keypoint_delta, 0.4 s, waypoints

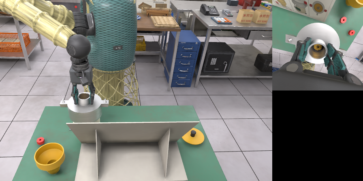R -193 547 719, 0 100 0, -100 0 -6, 51. Camera 728, 3 57 82, 100 -5 0

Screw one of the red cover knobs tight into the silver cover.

R500501501519501500481501498
